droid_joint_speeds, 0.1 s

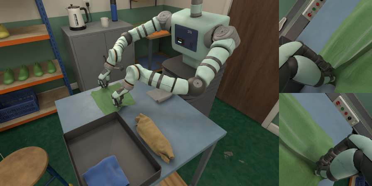R joints 66 41 -56 86 60 -80 78, 625 -126 20, 0 0 -100, 100 7 0, 0, tips 13 30 105, 18 41 105, 4 43 106. L joints 63 28 -46 82 55 -89 77, 627 76 23, 0 0 -100, -100 7 0, 0, tips 12 -33 105, 18 -42 105, 2 -39 104. Torso joints 201. Base. Camera 858 672 576, -41 -68 -60, -85 52 -1

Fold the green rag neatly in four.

[0.08, 0.06, 0.05, 0.09, 0.15, -0.15, 0.04, 1.00, 0.000, 0.000, 0.000, 0.000, 0.000, 0.000, 0.000, 0.000, 0.000, 0.07, 0.02, 0.07, 0.06, 0.13, -0.17, 0.03, 1.00, 0.000, 0.000, 0.000, 0.000, 0.000, 0.000, 0.000, 0.000, 0.000, 0.000, 0.000, 0.000, 0.00]
